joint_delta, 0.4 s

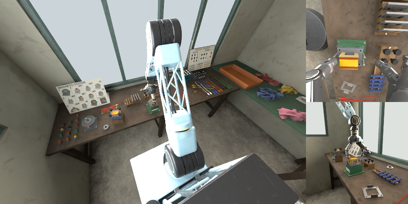R joints 7 37 -4 109 5 32 -11, 681 -113 149, 2 0 -100, 100 -6 2, 113, tips 0 -71 176, 30 124 157, 0 65 178, -30 125 157. Torso joints 557. Camera 10 171 925, 59 -27 -76, -42 -91 0

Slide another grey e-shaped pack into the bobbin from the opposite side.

R550576504351494581459493t500502500i500500500m500495500r500499501
